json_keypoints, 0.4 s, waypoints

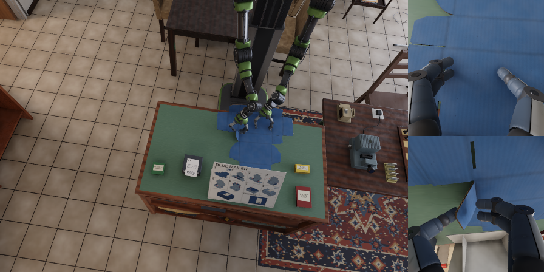R 614 -119 49, 38 5 -93, -2 100 4, 23, tips 0 -32 129, 12 8 131, -12 8 131. L 542 55 22, 58 7 -81, 3 -100 -7, 76, tips 0 47 145, 12 -46 147, -12 -46 146. Base. Camera 1498 -375 1797, -43 1 -90, -9 99 5
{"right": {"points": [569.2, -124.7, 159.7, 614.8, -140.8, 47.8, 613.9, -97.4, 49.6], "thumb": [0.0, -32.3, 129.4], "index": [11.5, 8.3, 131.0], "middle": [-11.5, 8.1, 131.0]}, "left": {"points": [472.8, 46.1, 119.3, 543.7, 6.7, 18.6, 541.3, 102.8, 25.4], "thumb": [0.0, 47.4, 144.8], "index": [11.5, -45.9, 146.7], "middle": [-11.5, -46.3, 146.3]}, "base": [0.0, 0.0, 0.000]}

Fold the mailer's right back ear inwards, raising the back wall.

{"right": {"points": [570.6, -125.6, 158.0, 616.3, -135.3, 46.4, 615.4, -103.6, 47.8], "thumb": [0.0, -26.9, 129.3], "index": [11.5, 3.9, 130.8], "middle": [-11.5, 4.3, 130.9]}, "left": {"points": [470.7, 48.5, 104.5, 539.2, 9.2, 3.0, 539.1, 101.5, 9.3], "thumb": [0.0, 47.4, 145.8], "index": [11.5, -45.9, 147.0], "middle": [-11.5, -39.5, 149.2]}, "base": [-0.4, -0.2, 0.000]}
